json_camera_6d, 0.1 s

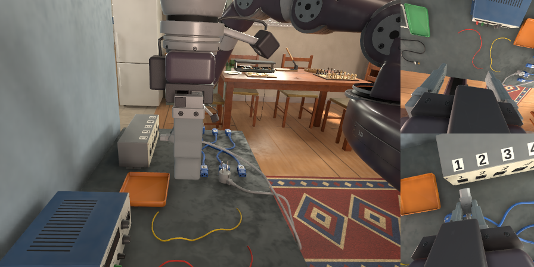R -91 11 893, -49 80 33, -2 -39 92, 23. L -15 19 341, -4 93 37, -1 -37 93, 94. Camera 444, 4 -93 -37
{"right": {"position": [-0.091, 0.011, 0.893], "rotation": [-0.869, -0.450, -0.206, -0.019, -0.387, 0.922], "gripper": 0.023}, "left": {"position": [-0.015, 0.019, 0.341], "rotation": [-0.999, -0.035, -0.023, -0.009, -0.372, 0.928], "gripper": 0.094}}

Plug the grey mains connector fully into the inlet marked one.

{"right": {"position": [-0.096, 0.037, 0.908], "rotation": [-0.868, -0.451, -0.210, -0.018, -0.393, 0.919], "gripper": 0.001}, "left": {"position": [-0.015, 0.019, 0.340], "rotation": [-0.999, -0.036, -0.023, -0.008, -0.372, 0.928], "gripper": 0.094}}
